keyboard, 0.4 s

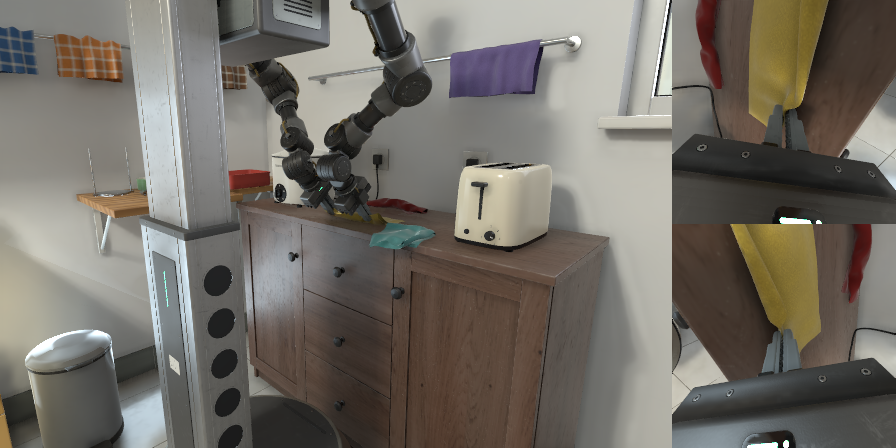R 93 251 1186, 48 74 46, 54 -67 51, 2. L -15 252 1297, 48 74 47, -53 67 -52, 7. Base. Camera 1080, 0 23 97, 100 1 0

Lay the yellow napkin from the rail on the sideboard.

R> d3 r3 w4 z20 L> d4 r4 w4 z13
